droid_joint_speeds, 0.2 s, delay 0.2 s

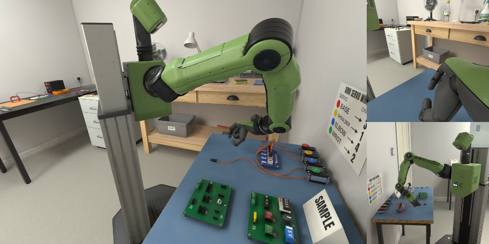R joints -47 123 110 53 86, 315 -238 44, -48 31 -82, 34 93 15, 10, tips 17 29 106, 17 65 108, 7 43 74, -10 40 66. Torso joints 502. Base. Camera -115 -754 405, 36 85 -38, 91 -41 -5

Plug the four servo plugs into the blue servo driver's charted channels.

[0.01, 0.01, 0.08, -0.11, 0.11, 0.89, 0.000, 0.000, 0.000, 0.000, 0.000, 0.000, 0.000, 0.000, 0.000, 0.000, 0.000, 0.000, -0.005, 0.000, 0.000, 0.00]
